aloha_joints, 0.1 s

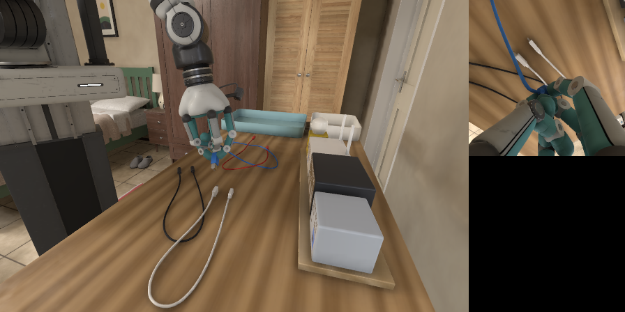R joints -40 30 118 -13 21 101, 466 317 966, 21 7 -97, 64 -76 8, 18, tips 0 31 92, 11 -2 144, -1 -6 126, 7 -12 109, -12 -2 144. Torso joints 775. Base. Camera 869 90 1162, -75 52 -40, 57 82 1
[-0.703, 0.515, 2.052, -0.224, 0.371, 1.769, 0.11, 0.000, 0.031, 0.092, 0.011, -0.002, 0.144, -0.001, -0.006, 0.126, 0.007, -0.012, 0.109, -0.012, -0.002, 0.144, 0.775, 0.000, 0.000, 0.000]

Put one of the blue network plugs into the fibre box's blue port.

[-0.704, 0.515, 2.052, -0.227, 0.371, 1.773, 0.17, 0.000, 0.028, 0.100, -0.006, -0.002, 0.132, -0.010, -0.013, 0.111, 0.012, -0.016, 0.094, 0.006, -0.001, 0.132, 0.775, 0.021, -0.029, 0.000]
